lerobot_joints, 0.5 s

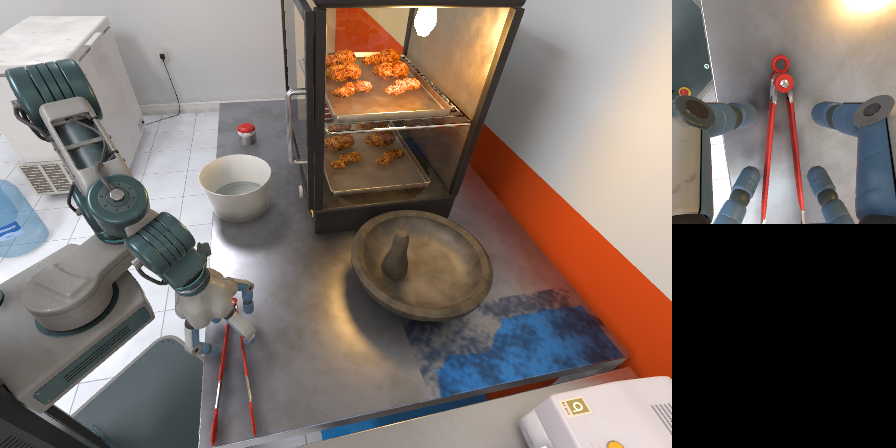R joints -11 117 8 117 -17 47 -3, 194 -326 35, 16 -16 -98, -2 -99 15, 76, tips 0 -47 157, 48 0 157, 0 48 158, -48 0 158. Torso joints 517. Camera -7 -674 670, 62 37 -69, 54 -84 4
{"j1.pos": -11.0, "j2.pos": 117.1, "j3.pos": 7.9, "j4.pos": 117.3, "j5.pos": -16.6, "j6.pos": 47.4, "j7.pos": -2.8, "grip.pos": 47, "thumb_x.pos": 0.0, "thumb_y.pos": -47.0, "thumb_z.pos": 157.2, "index_x.pos": 47.8, "index_y.pos": 0.0, "index_z.pos": 157.4, "middle_x.pos": 0.0, "middle_y.pos": 47.8, "middle_z.pos": 157.7, "ring_x.pos": -48.3, "ring_y.pos": 0.0, "ring_z.pos": 157.8, "t1.pos": 517.4}

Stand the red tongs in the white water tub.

{"j1.pos": -11.3, "j2.pos": 117.1, "j3.pos": 8.9, "j4.pos": 118.3, "j5.pos": -15.8, "j6.pos": 45.2, "j7.pos": -3.4, "grip.pos": 35, "thumb_x.pos": 0.0, "thumb_y.pos": -38.8, "thumb_z.pos": 157.3, "index_x.pos": 38.4, "index_y.pos": 0.0, "index_z.pos": 157.4, "middle_x.pos": 0.0, "middle_y.pos": 36.8, "middle_z.pos": 157.7, "ring_x.pos": -38.1, "ring_y.pos": 0.0, "ring_z.pos": 157.6, "t1.pos": 517.4}
